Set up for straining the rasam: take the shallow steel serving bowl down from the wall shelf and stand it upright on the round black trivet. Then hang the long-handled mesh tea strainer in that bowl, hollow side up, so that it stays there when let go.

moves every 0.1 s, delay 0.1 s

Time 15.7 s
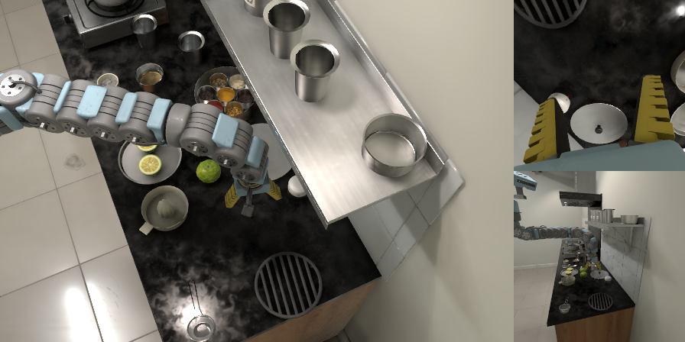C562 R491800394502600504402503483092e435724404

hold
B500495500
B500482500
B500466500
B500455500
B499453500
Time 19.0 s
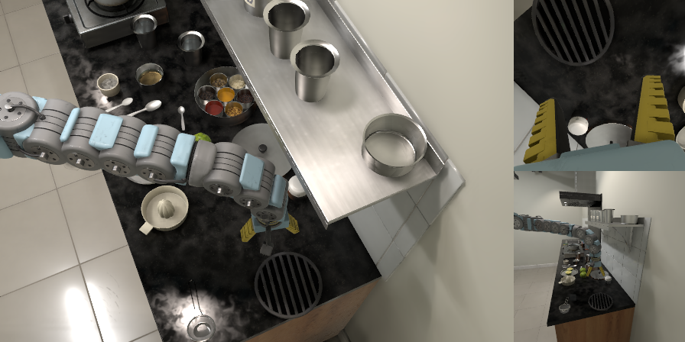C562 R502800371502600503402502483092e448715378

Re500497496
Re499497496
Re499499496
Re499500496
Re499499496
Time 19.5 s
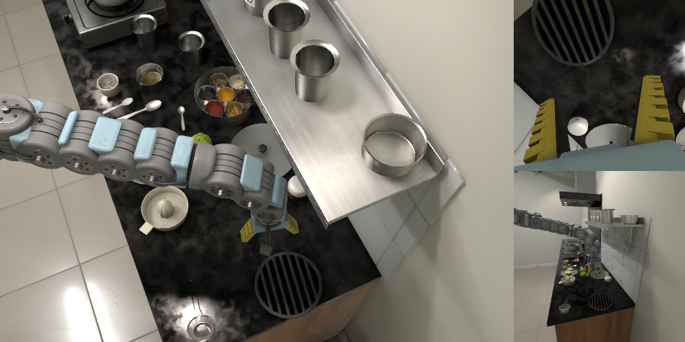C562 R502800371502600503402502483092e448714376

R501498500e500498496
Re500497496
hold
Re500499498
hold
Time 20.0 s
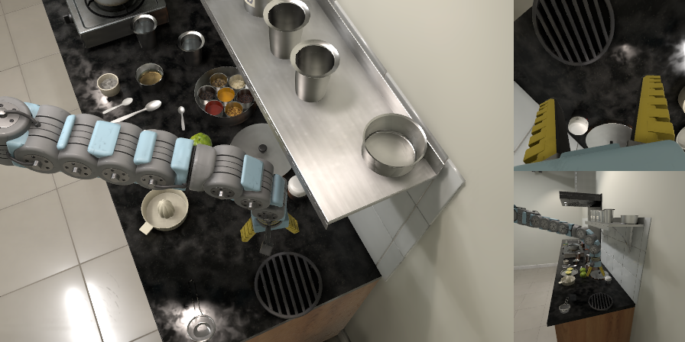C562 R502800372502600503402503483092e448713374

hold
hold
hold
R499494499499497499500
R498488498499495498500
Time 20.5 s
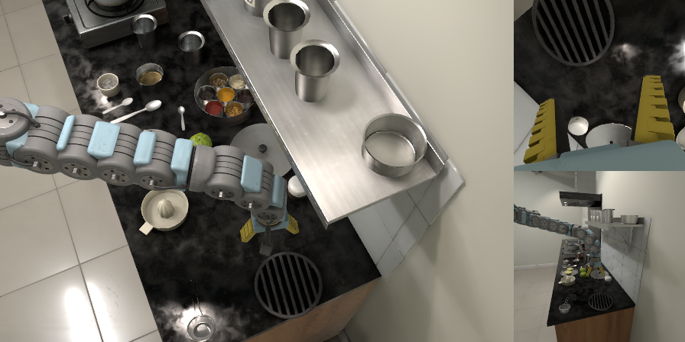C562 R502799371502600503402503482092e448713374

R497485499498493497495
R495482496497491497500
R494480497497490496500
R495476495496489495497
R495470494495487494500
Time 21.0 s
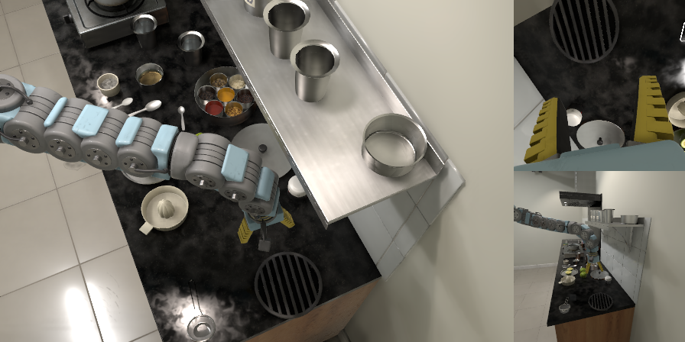C562 R499790369509600500406509466085e440711380

R494468494495486495496
R495477496496489496500
R499484498498493497500
R497488498498494498500
R499487496498495498500e491503491
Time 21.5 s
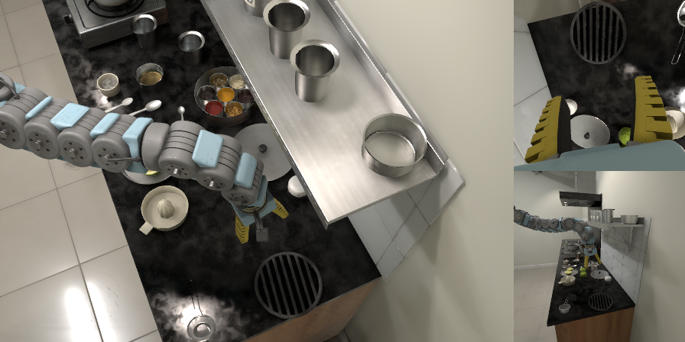C562 R497776367518598497416514448081e430709381

R500486496498495498500e491511479
R499485497498493497497e489515470
R495483499498490496500e488512466
R495478497498488496495e489505465
R496472496497487495500e491499467
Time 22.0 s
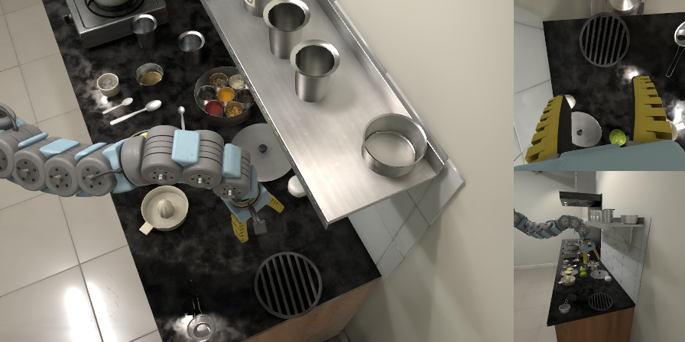C562 R496767366525597495426516435076e424713369

R497468496497485494500e491494469
R498467496497484494496e495495470
R498466495496484494500e499497472
R499464496496484494496e499496476
R501462496496483493500e500491480
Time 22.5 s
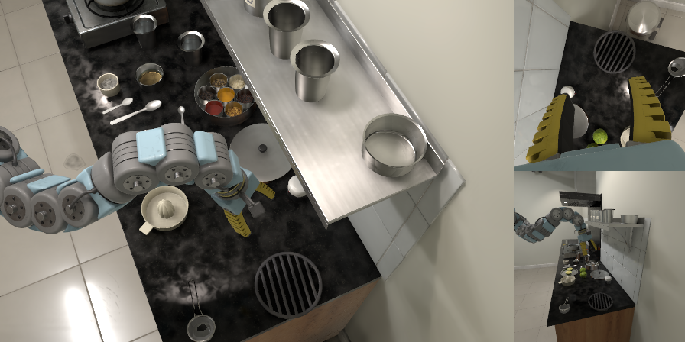C562 R494749364538593496449517415069e420712353

R502462495496483493496
R503463496497484493500
R504462497496484493496
R504463498496483493500
R504464499496483493496
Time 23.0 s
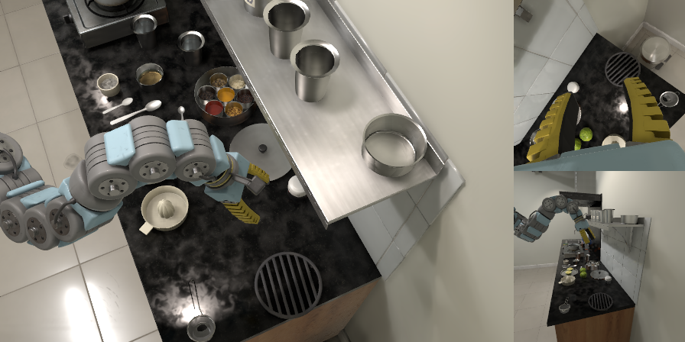C562 R495728362550587502481513403061e419705344

R505463499496484493500
R506463500496484493496
R507464500495484493500
R507464500495484493496
R507463500496483493500
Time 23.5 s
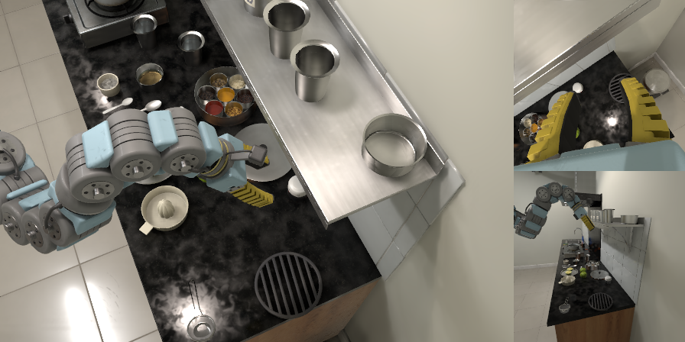C562 R498708362559580512514505401053e420696339

R507465500496483494496e504478497
R508466501495484493500e505480499
R510468504495484492496e507483502
R513473504495484493500e509484506
R521475508497487494500e516483515
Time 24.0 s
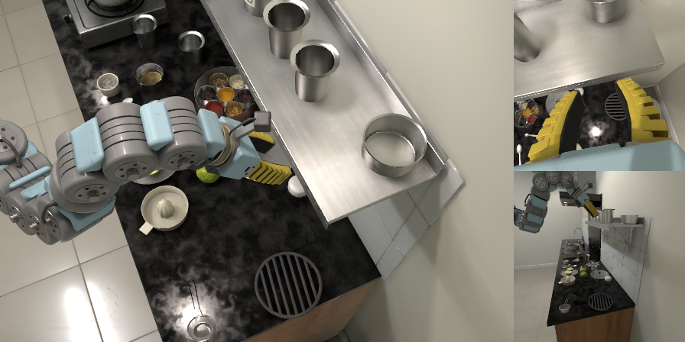C562 R503689363563574525544492411046e424685338

R532477513498492496500
R541485517499497498500
R547492521
R546498521499501499497
R542501520
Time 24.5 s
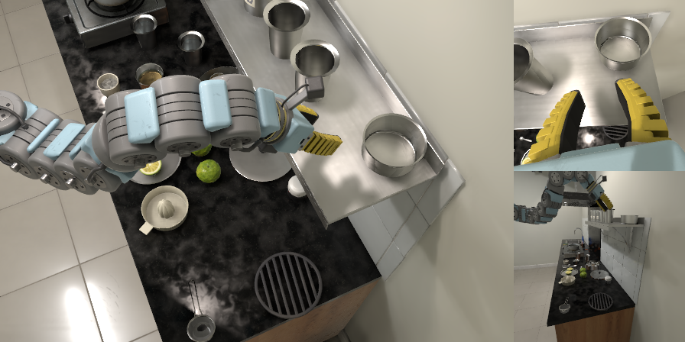C562 R523681371562572531554489417046e438673354

R537501517
R528500512
R518501508
R509500502
hold
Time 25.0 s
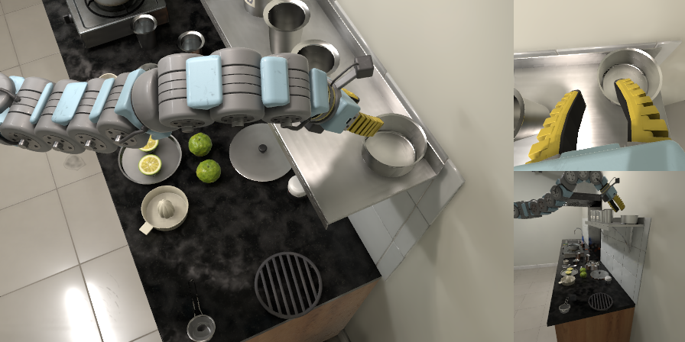C562 R539681379563572530554488417044e447661366

R500502499
hold
hold
R504507501
R508513503
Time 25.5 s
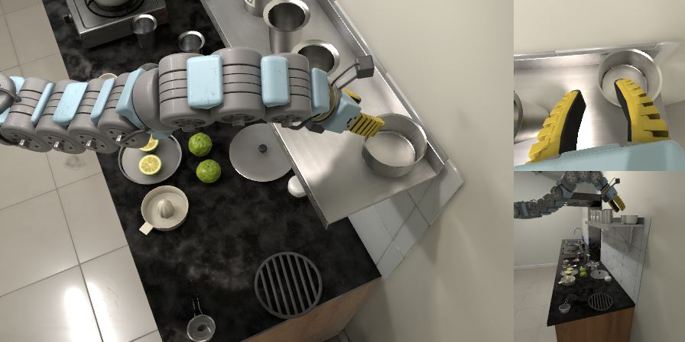C562 R539682379564571530553487416044e447661367

R509517504
R509517505
R509517505
R509516505
R507516503
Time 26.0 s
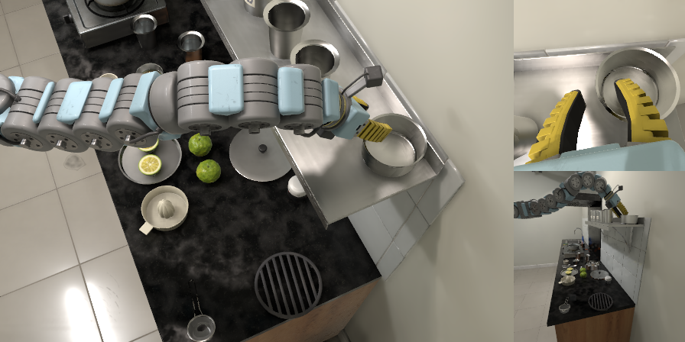C562 R545691382564571530553487416044e449663368

R506512502
R504506501
hold
hold
R499501501500500500460
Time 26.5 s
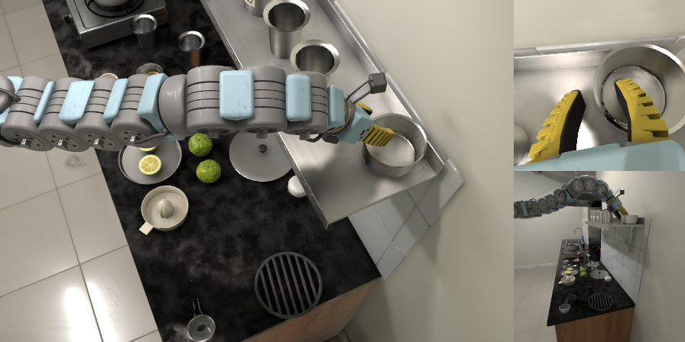C562 R547695382564571530553487416044e451665369

R500501501500500500460
R500500500500500500460
R500499500500500500467
hold
hold
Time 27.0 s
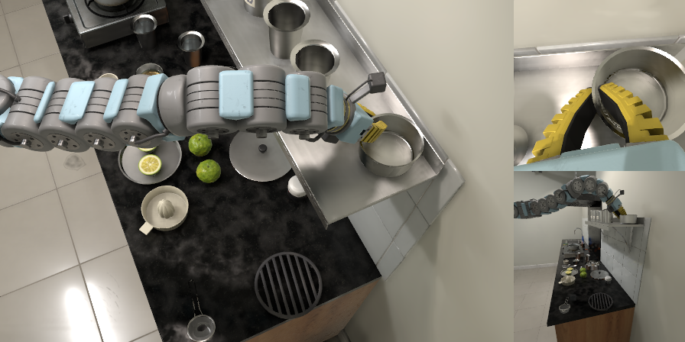C562 R547695383564571530553487416001e451665369

R498496499
R496488498
R496483497
R496482497
R497487498
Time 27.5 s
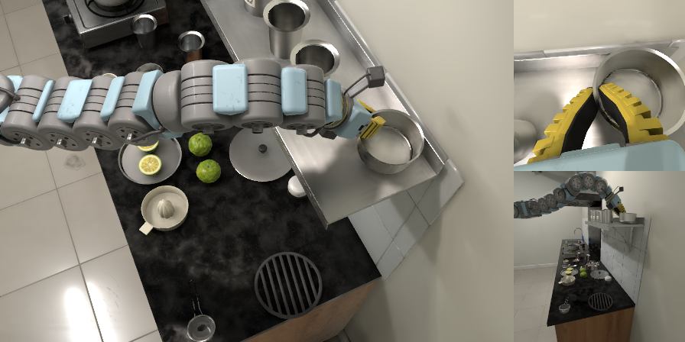C562 R545690382564571530553487416000e450663369

hold
hold
hold
hold
R489499494e494508502
R478499488
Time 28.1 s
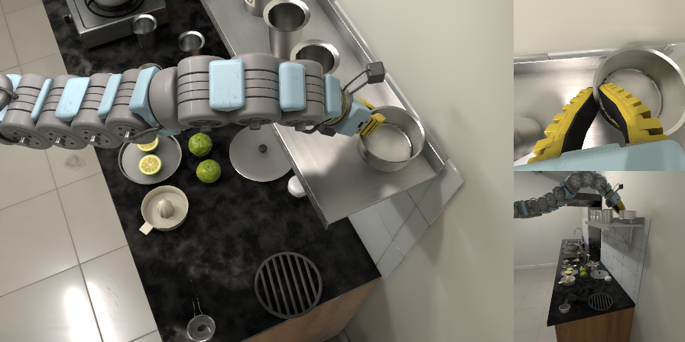C562 R545688382564571530553488416000e450661368

R470502485
R467501483500500501500
R462501482e476518481
R457500479e470515476
R453500477e467516465
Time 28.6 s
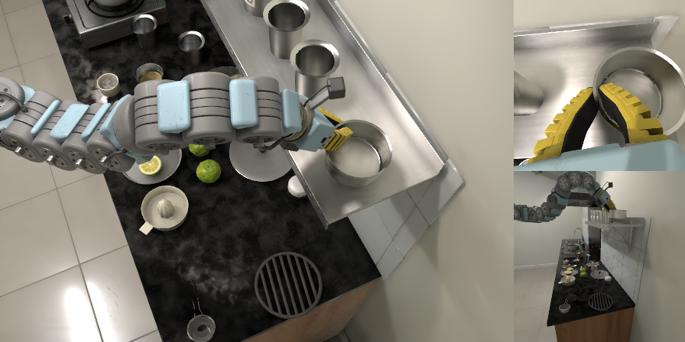C562 R528687373565571529552487416000e440674362

R453499475e468517450
R453503476e467516443
R453512476501499501500e461516444
R460522480501499501500e462518451
R471534485501501501500e471527458
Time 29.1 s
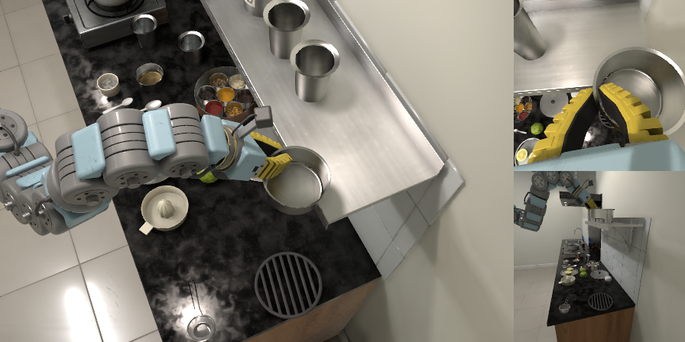C562 R502689360565571528551486415000e420683336

R481544490501502501500e482537467
R489550495501502501500e488541481
R497552498501503500500
R501554499501504500500
R502554500501503500500
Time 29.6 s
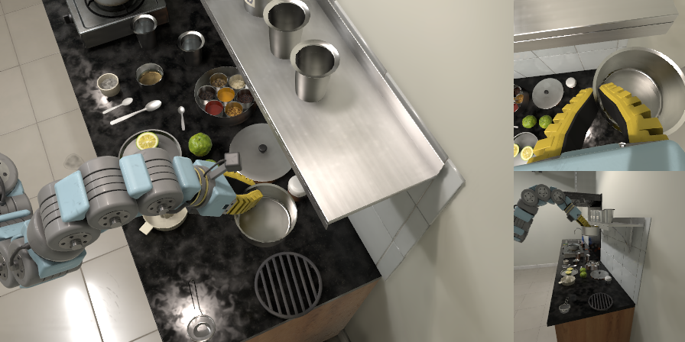C562 R493713355565571525548487413000e409702323

R503553501500503500500
R504554501500504500500
R507553502500504499500
R509553503500504499500
R510552504499504499500e497537518
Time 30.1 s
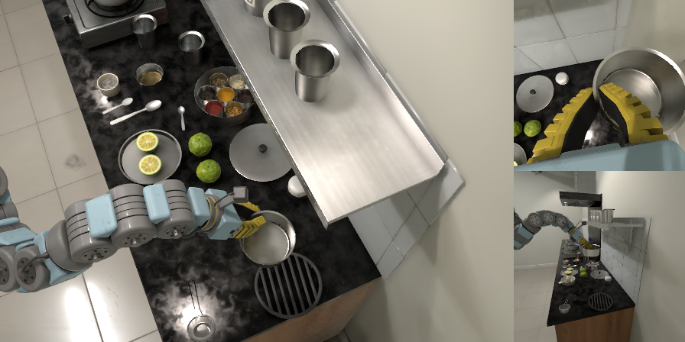C562 R495743356566571522543488410000e403722326

R511553504499504500500
R513552505500504500500
R515550505500504499500
R514552505499505499500
R514551506499505499500
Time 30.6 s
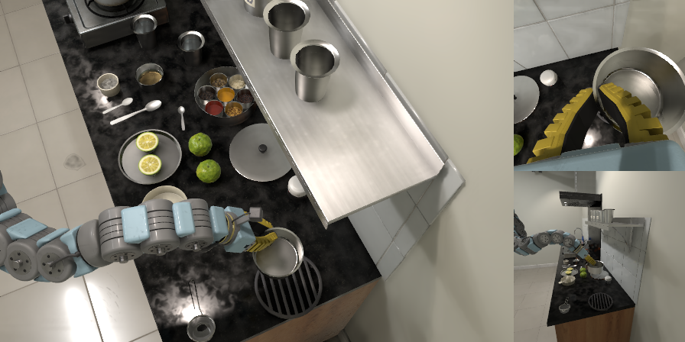C562 R502772359568571518537488408000e404739337

R514552505499504500500
R514551504499504500500
R511552504500504499500
R507553503499503500500
R504552502499502500500
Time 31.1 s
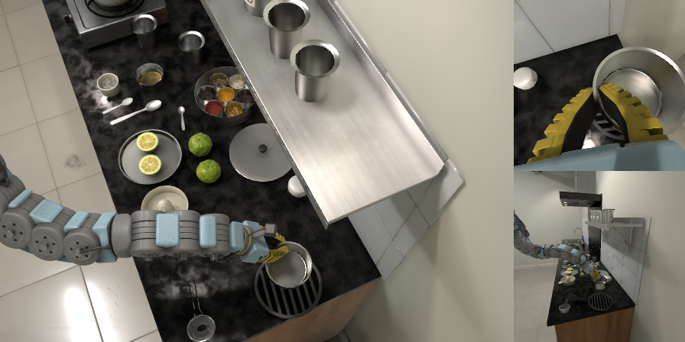C562 R510800361569571514531488406000e408753350

R504545502
R501534500
R499522500
R499510500
hold
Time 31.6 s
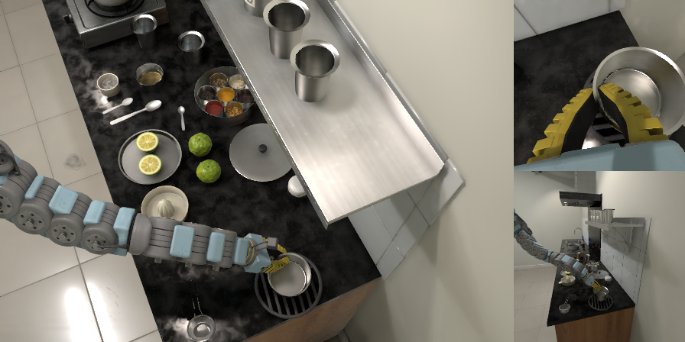C562 R511822362569571512529488405000e412760359

hold
R501500501
hold
R500503500
R500509499
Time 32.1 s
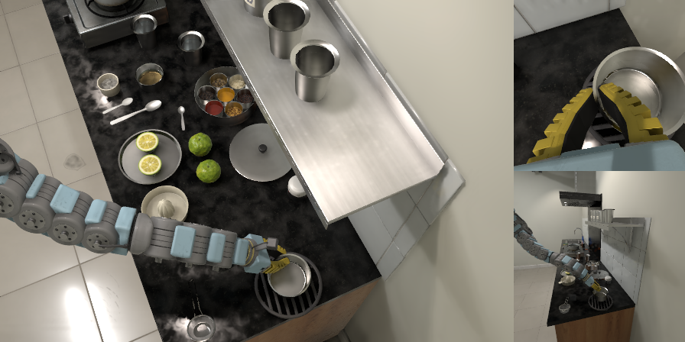C562 R511823362569571512529488405000e412760359

R500513500
R500513499
R499513499
R500511500
R500507500
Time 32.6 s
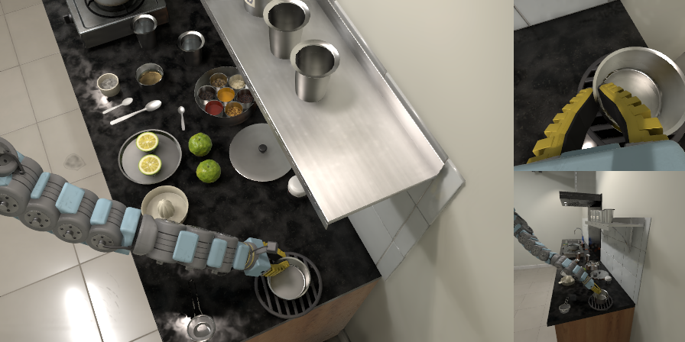C562 R511829362569571512529488405000e414762360

hold
hold
R499501500500500501538
R498500500
R493491499
